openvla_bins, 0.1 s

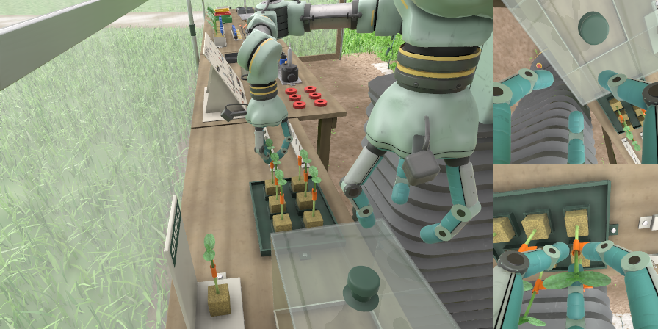R 59 -25 785, 14 85 51, 51 -50 70, 17, tips 0 -17 147, 15 9 147, -14 8 147. L 170 53 360, 7 84 54, -99 11 -4, 54, tips 0 35 147, 30 -18 147, -31 -17 147. Base. Camera 539, -7 -84 -54

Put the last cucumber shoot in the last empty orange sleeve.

128 128 128 128 128 128 99 128 126 128 130 129 128 126 130 128 128 128 128 128 128 128 98 128 128 128 128 128 128 128 128 128 128 128 128
